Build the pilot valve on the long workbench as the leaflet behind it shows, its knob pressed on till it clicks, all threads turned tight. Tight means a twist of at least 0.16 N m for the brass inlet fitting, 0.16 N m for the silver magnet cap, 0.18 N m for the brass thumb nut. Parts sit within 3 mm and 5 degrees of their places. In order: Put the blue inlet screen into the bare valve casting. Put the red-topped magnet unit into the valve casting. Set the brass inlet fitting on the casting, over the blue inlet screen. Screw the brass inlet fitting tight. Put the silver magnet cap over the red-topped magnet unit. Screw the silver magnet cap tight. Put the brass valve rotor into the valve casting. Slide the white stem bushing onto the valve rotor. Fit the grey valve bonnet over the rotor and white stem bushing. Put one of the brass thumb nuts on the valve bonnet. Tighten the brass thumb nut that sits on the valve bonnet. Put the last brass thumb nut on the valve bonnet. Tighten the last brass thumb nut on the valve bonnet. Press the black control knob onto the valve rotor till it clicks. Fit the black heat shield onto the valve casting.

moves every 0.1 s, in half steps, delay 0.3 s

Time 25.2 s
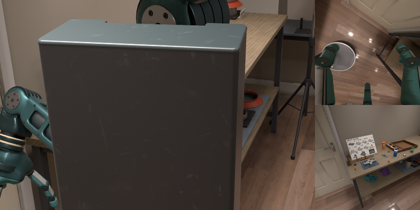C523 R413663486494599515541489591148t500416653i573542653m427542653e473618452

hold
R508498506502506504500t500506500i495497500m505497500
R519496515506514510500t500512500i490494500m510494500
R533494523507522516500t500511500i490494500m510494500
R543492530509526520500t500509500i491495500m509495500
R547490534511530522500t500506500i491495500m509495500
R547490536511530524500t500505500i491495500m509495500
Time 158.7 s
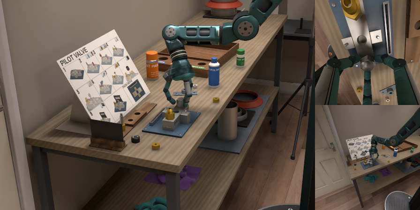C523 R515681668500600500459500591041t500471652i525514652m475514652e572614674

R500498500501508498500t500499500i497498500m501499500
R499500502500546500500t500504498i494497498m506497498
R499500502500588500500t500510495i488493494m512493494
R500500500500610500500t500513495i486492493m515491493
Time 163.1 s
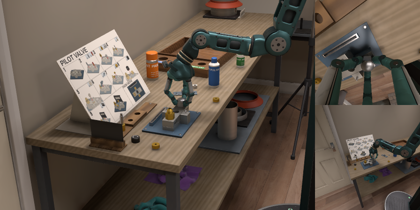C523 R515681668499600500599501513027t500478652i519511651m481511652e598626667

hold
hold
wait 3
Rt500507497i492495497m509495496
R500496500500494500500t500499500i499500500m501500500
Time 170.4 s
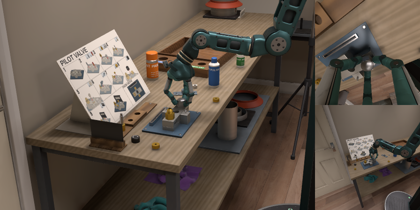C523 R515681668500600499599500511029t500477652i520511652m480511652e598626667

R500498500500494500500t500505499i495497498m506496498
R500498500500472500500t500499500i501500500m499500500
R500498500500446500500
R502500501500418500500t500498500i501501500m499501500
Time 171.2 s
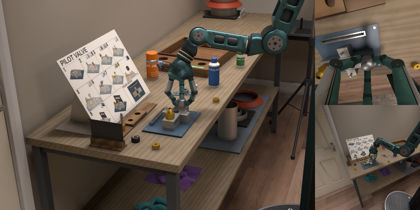C523 R515681668500600500590500544032t500475652i521512652m479512652e596626668

R499498502500384500500i501500500
R500500500498386499500t500499500i501501500m499501500
R498500499500390497500
R498500499501412498500t500498500i501501500m499501500
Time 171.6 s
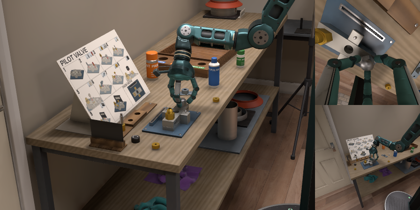C523 R515681668499600500521500598038t500472652i524514652m476514652e586621672

R498498499500438500500t500502500i498499500m502499500
R501498498500468500500t500504500i497498500m504498500
hold
R502500501t500504500i497498500m504498500
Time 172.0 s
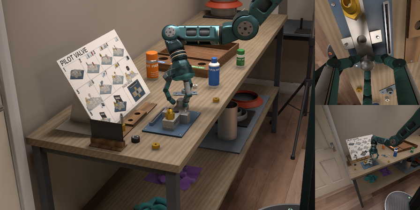C523 R515681668500600500454500589041t500471652i525514652m475514652e572613673

R500500500500510500500t500504500i499499500m499500500
R499500502500546500500t500504499i494497498m506497498
R499502502500586500500t500509496i487493494m513493494
R502502501500610500500t500513494i483490491m519489491
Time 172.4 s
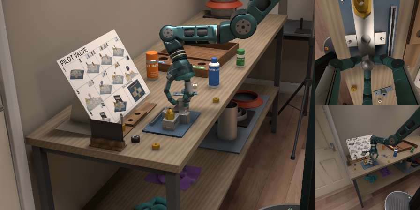C523 R515681668500600500446500584034t500475652i522513652m478513653e570612673

R502500501500616500500m517490492
R502500501500616500500i485491493m516491492
R500500500500616500500
R500500500502614501500
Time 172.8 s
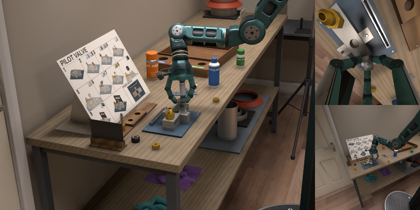C523 R515681668500600500503500600030t500476652i520512651m480512652e578617673

R503500500502614501500
R503500500500612503500
R500500500499606502500
R500498500499570502500
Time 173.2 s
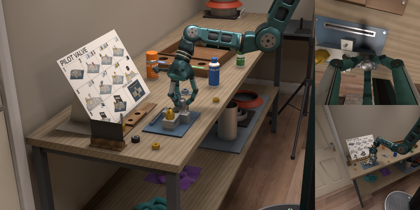C523 R515681668501600500574499567030t500476652i520511651m480512652e591624670

R500498500502530501500
hold
hold
Rt500510496i488493495m512492494
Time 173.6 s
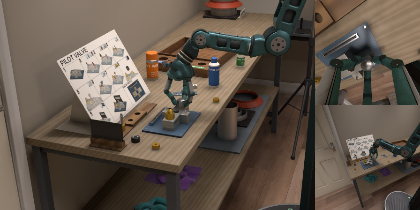C523 R515681668500600499599500513030t500476652i520511651m480512652e598626667

R500498500500496500500t500504498i495497498m505497498
R500498500498474499500t500499500i501500500m499500500
R500500500498446499500t500499500
R500500500500424500500t500498500i501501500m498501500
R500500500500414500500t500497500i502501500m498501500
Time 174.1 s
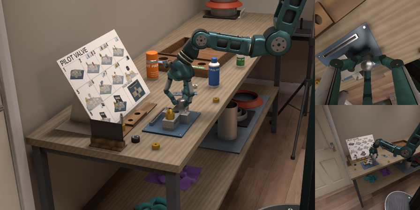C523 R515681668500600500599500513030t500476652i520512652m480512652e599626667

R500500500500408500500t500497500i503502500m497502500
R499500502500408500500i503502500m497502500
R499500502500408500500t500498500
R500500500500410500500i502501501
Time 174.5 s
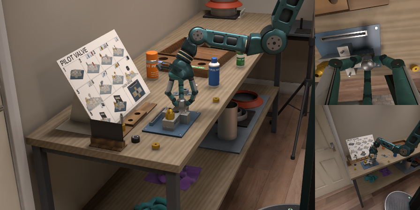C523 R515681668500600500583500556034t500474652i522512652m478513652e595625669

R500500500500424500500
R500500500498442499500t500502501i499499501m501499501
R500500500498468499500t500504501i496497500m503498501
hold
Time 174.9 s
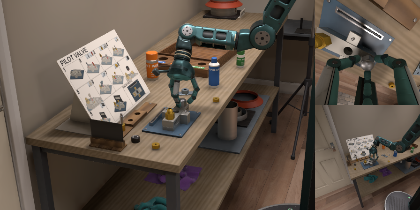C523 R515681668500600500532500595041t500471652i525514652m475514652e586621672

R500500500t500505500i495497500m505497500
R500498500500508500500t500503499i497498499m503498499
R500500500500540500500t500507497i491495496m509495496
R500500500500576500500t500510496i487492494m513493494
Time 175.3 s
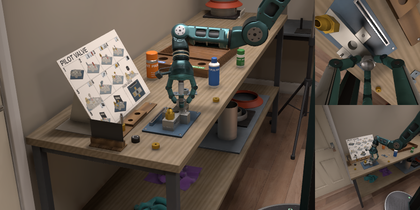C523 R515681668500600500506500600035t500474653i522513653m477513653e581619673

R500500500502596501500
R500500500502598501500t500510496i488493494m512493494
R502500501500598500500t500510496i487493494m513492494
R500500500500598500500t500511495i486492493m514492493
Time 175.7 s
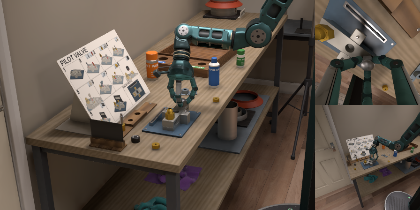C523 R515681668500600500531500595028t500477652i519511652m481511652e585621672

R500500500500600500500t500513495i484491492m516491492
R500498500500592500500
R500498500500560503500
hold
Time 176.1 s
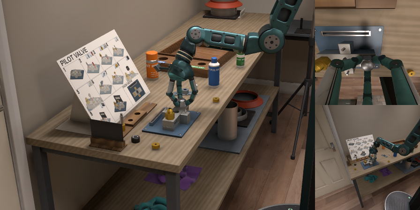C523 R515681668501600500585500553027t500478652i519511652m481511652e595625669

R500498500500504500500
hold
hold
Rt500510496i488493494m512493494
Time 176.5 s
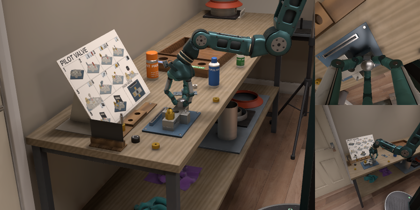C523 R515681668499600500599501512027t500478652i519511652m481511652e599627667

R500498500500496500500t500503498i496498498m504497498
R500498500500474500500t500499500i501500500m499500500
R500500500500446500500t500499500m499501500
R502500501501416498500t500498500i501501500m498501500
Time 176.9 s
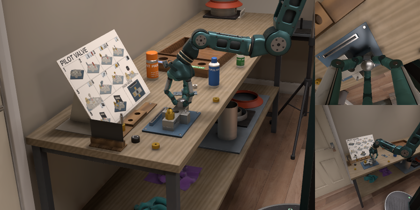C523 R515681668500600500599500512027t500478652i519511652m481511652e598626667

R502500501501398498500t500498500i502501500m498501500
R500500500500388500500t500495500i504503500m496502500
R500500500497386500500t500496500i505503500m496503500
R500500500498384499500t500496500
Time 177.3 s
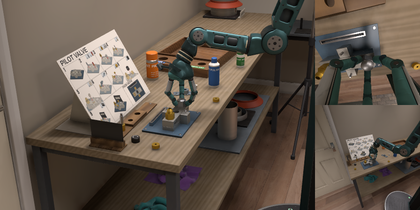C523 R515681668500600501585499553033t500475652i521512652m478512652e596626668

R497500500500384500500t500499500i502501500m499501500
R497500500500386500500
R500500500500390500500
R501498498498412499500
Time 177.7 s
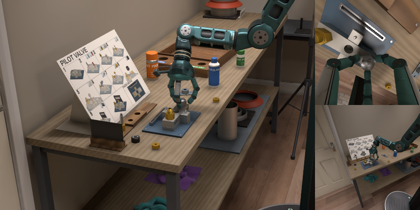C523 R515681668500600500521500598043t500470652i526515652m474515652e585621672

R501498498498438499500t500503500i498499500m502499500
R500500500500468500500t500505500i496498500m504498500
R500500500t500505500
Rt500505500i496498500m504498500
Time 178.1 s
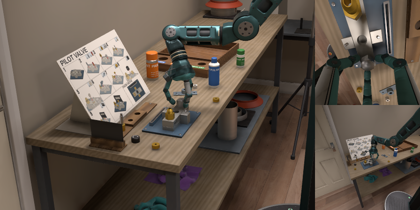C523 R515681668500600500454500589043t500470652i526515652m474515652e572614673

R500498500500506500500t500504500i496498500m504498500
R499500502500526500500t500502499i497498499m503498499
R499500502500548500500t500507497i491495496m509495496
R500500500500558500500t500513494i484491492m515491492
